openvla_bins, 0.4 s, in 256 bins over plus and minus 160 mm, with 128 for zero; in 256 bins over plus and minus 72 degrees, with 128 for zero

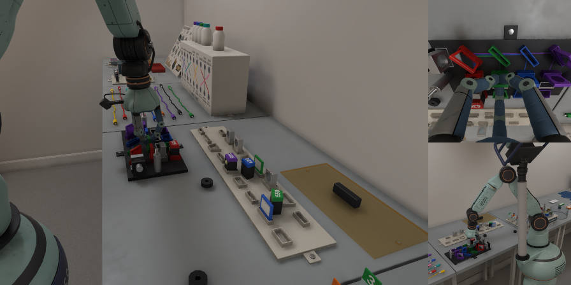R -189 -12 801, 3 89 45, 19 -45 87, 2, tips 0 -8 145, 6 2 145, -11 6 146. Base. Camera 393, 3 -90 -43

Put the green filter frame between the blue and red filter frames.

128 128 128 128 128 128 0 128 120 134 140 134 138 114 136 139 128 128 128
